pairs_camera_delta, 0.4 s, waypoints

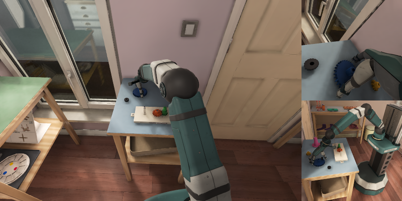R -72 -67 939, 0 71 70, -31 -67 68, 96, tips 15 -12 123, 21 104 125, 4 107 125. Camera 1436, 0 -71 -70

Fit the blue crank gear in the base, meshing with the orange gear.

position x=+0 y=+7 z=+7 rotation rx=+0.3 ry=-0.1 rz=+0.0 thumb thumb_x=+0 thumb_y=+0 thumb_z=+0 index index_x=+0 index_y=+2 index_z=-1 middle middle_x=+0 middle_y=+1 middle_z=+0
